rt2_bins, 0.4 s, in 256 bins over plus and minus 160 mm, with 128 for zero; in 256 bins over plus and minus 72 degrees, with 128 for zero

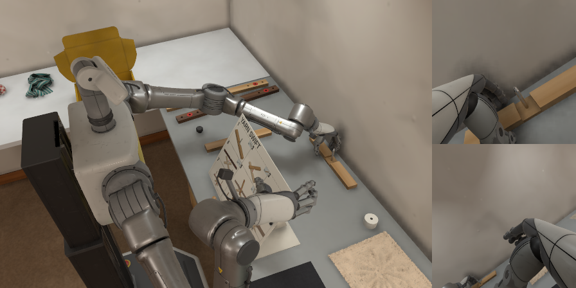R 423 -370 456, 53 73 -43, 81 -59 0, 104, tips 9 -10 133, 25 112 135, 7 113 135, -11 113 131. L 856 42 23, 5 -10 -99, -100 2 -5, 56, tips 13 -14 134, 25 -86 135, 7 -86 135, -12 -88 131. Base. Camera 122 -864 1125, 20 70 -69, 94 -33 -6

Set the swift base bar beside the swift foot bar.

0 128 128 128 128 128 128 0 128 128 128 128 128 128 128 128 128 128 128 128 128 128 125 128 128 128 149 129 124 128 128 134 128 128 134 128 128 134 128 128 128 128
